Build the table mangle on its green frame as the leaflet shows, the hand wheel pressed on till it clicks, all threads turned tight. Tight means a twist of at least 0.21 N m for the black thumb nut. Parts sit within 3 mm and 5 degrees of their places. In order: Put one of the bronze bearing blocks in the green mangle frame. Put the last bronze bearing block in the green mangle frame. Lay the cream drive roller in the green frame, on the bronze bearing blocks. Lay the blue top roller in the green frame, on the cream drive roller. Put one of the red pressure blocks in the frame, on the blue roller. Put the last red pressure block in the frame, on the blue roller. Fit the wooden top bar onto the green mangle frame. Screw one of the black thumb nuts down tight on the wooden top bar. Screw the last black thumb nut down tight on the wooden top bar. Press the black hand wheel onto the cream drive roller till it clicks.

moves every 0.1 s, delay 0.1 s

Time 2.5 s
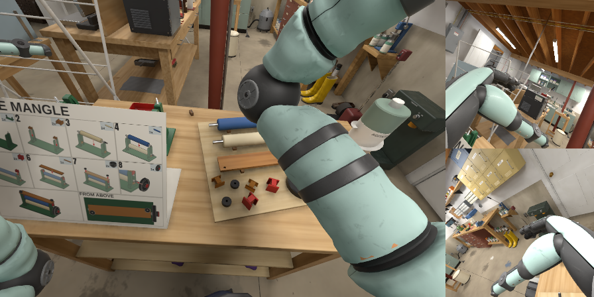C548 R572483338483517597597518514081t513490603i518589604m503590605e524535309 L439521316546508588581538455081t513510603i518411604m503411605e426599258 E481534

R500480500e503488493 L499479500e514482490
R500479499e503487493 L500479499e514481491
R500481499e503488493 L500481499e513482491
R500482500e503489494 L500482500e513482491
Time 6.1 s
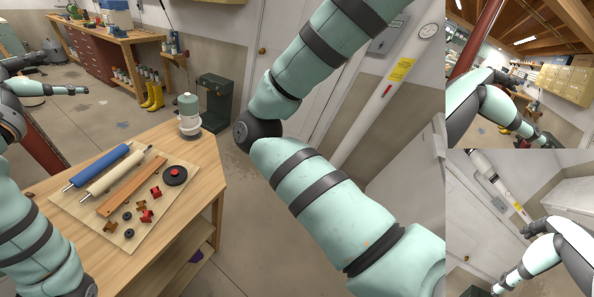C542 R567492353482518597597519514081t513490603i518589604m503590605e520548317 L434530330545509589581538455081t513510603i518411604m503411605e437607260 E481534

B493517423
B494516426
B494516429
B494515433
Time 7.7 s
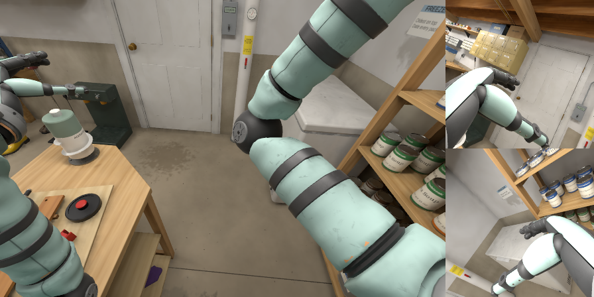C542 R567492353482518597597519514081t513490603i518589604m503590605e523548315 L434530330545509589581537455081t513510603i518411604m503411605e438607262 E481534

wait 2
E501500
E513503
E537507
E569514
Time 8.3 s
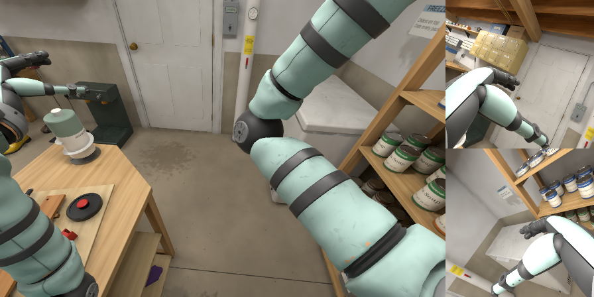C543 R570492351485518597598519511081t513490603i518589604m503590605e525547315 L437530332548509587580537453081t513510603i518411604m503411605e439607264 E482534

E600520
E626525
E643528
E649529
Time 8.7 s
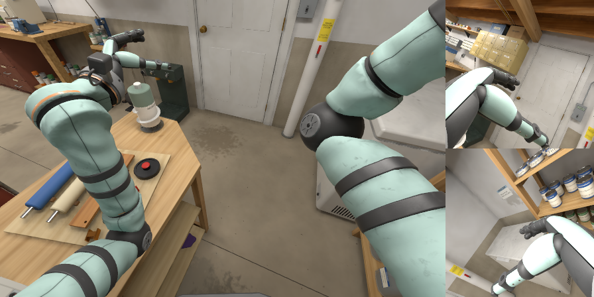C549 R622490303535518592590519462081t513490603i518589604m503590605e566546294 L497528353585509552546537419081t513510603i518411604m503411605e465605292 E512540

E645529
E630526
E606521
E574515
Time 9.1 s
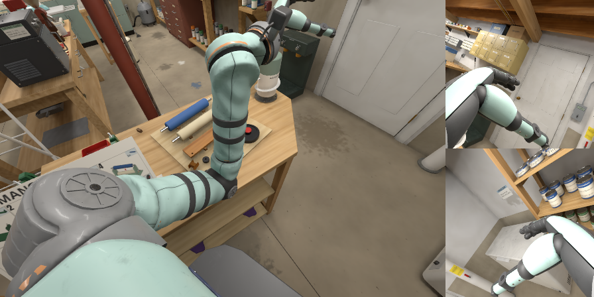C553 R644489226580518557554519418081t513490603i518589604m503590605e591544250 L567527337600509496493537408081t513510603i518411604m503411605e507604305 E546547

hold
hold
hold
hold
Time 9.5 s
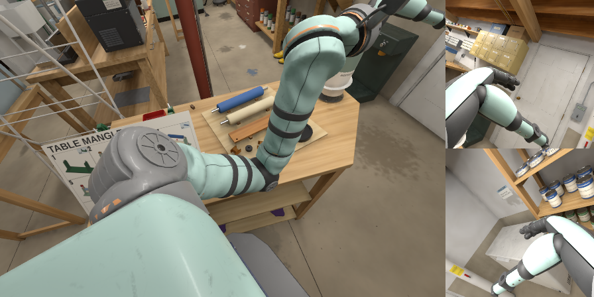C553 R642489207587518545542519411081t513490603i518589604m503590605e593544238 L581527328598509482480537409081t513510603i518411604m503411605e517604304 E554549

hold
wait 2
L500484494505499499500t500496501i500504501m500504500e499492517
L501469487511499497500t500490501i500510501m500510500e499482534
L501459483515498496500t500489501i500512501m500512500e501472541
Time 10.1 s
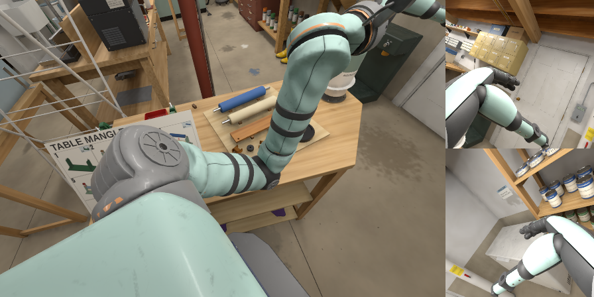C553 R642489207588518545542519411081t513490603i518589604m503590605e593544238 L582520325598508484482545413079t513506604i518416605m503415605e517600311 E554549

L502452481517498496500t500487500i500512500m500512500e509465533
L502449479518498496500t500489500i500511500m500512500e515462522
L502449478519498496500t500496500i500502500m500502500e516462516
L502450477519498495500t501480498i500513499m500508499e514461514
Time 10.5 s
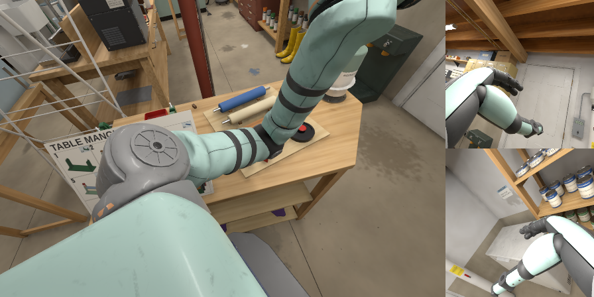C553 R642489207588518545542518411081t513490603i518589604m503590605e593544238 L583502318599507489487565425053t513494605i518429606m503428605e523583322 E554549

L502450476519498495500t500496500i500503500m500504500e511461513
L501453474521497494500t501484498i500510499m500507499e507461512
L500455471523497493500t499505500i500497500m500501500
L500458467525497493500
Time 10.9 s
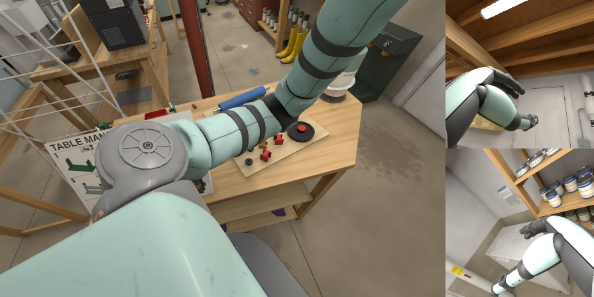C553 R642489207588518545542519411081t513490603i518589604m503590605e593544238 L584481307600501495496586449035t513482604i518436605m504433605e528565327 E554549

L500462464527497492500
L500465463527496492500
L499469463527496492500t500502500
L498475463527497491500
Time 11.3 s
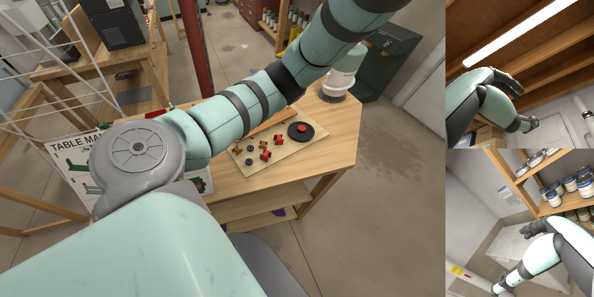C553 R642489207588518545542519411081t513490603i518589604m503590605e593544238 L585463290599490500510599492044t512489604i518432605m504432605e528549330 E554549

L498481463527498491500e492471508
L497486463527498491500
L497490463527498491500
L497495464527498491500
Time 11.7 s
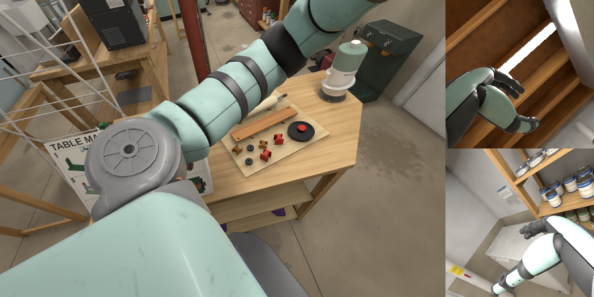C553 R641488207588518545542518411081t513490603i518589604m503590605e593544238 L585456275598478499522593528045t512489604i518432605m504432605e525536332 E554549

L497500465527498491500
L497505467527498491500
L496509468527499491500
L496514470527500491500
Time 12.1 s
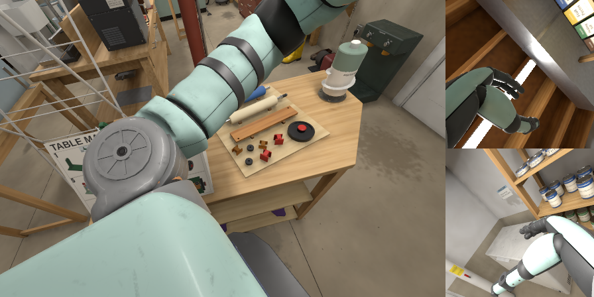C553 R641488207588518545542519411081t513490603i518589604m503590605e593544238 L583457258593465490533567567045t512489604i518432605m504432605e522528333 E554549

L496518472528500491500
L496523474528501491500
L495526476527501491500
L495530480527502491500
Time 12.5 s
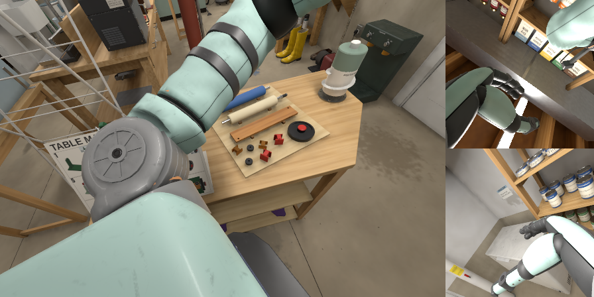C553 R641488207588518545542519411081t513490603i518589604m503590605e593544238 L582467246587459474539528587045t512489604i518432605m504432605e518522334 E554549

L495533483527502491500
L495537488527503492500
L494541492527504492500
L493545495527504492500e495504506
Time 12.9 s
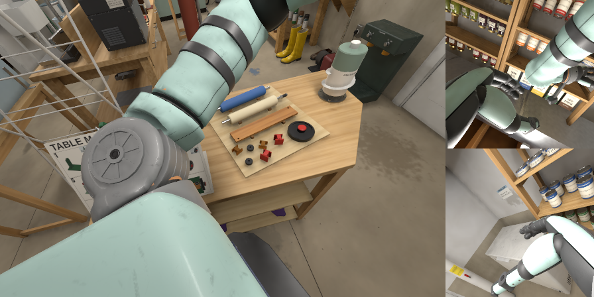C553 R641488207588518545542519411081t513490603i518589604m503590605e593544238 L580482241581462456544491589045t512489604i518432605m504432605e515521336 E554549

L494547498527505493500
L493548502527505494500
L492548506526506494500
L492547511525506495500
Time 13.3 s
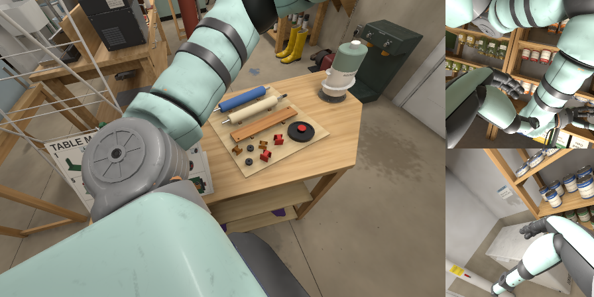C553 R642489207588518545542519411081t513490603i518589604m503590605e593544238 L577507241572476435546447571045t512489604i518432605m504432605e511523339 E554549

L491546515523506497500
L491546518522506498500
L491546519522507498500
L490544521522507498500
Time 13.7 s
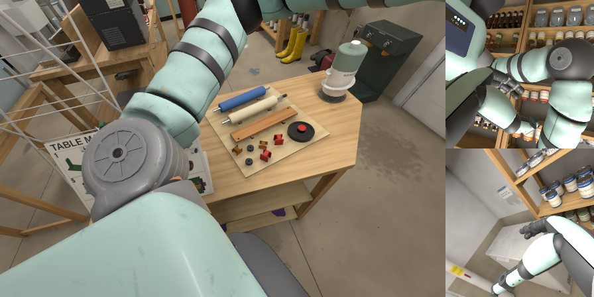C553 R642489207588518545542518411081t513490603i518589604m503590605e593544238 L573529249565497424549425544045t512489604i518432605m504432605e506524342 E554549

L490543523521507499500
L488541525520507500500
L487539528519506501500
L487537530518506502500
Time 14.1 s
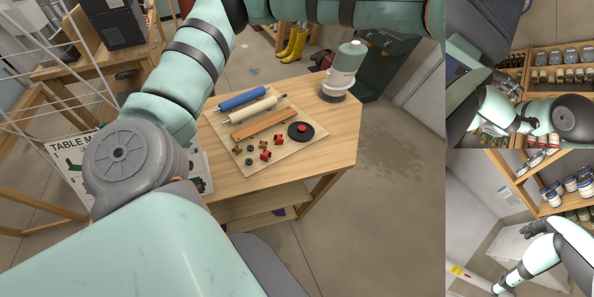C553 R642489207588518545542519411081t513490603i518589604m503590605e593544238 L568549261557520420551415515045t512489604i518432605m504432605e500523345 E554549

L486536531518507502500
L486536532517507502500
L486535532517506503500e488495503
L485534533517506504500
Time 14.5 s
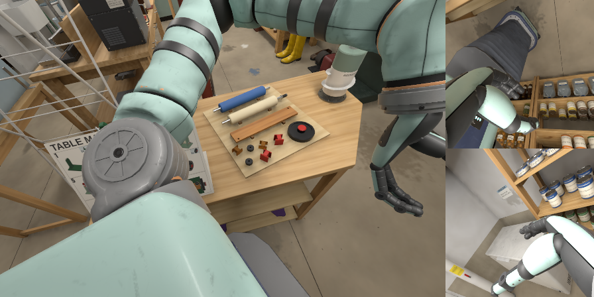C553 R642489207588518545542518411081t513490603i518589604m503590605e593544238 L563564273548539422554416491045t512489604i518432605m504432605e494523347 E554549

L484533533517506504500
L482531534516506505500
L481529536515506506500
L480527537515506506500
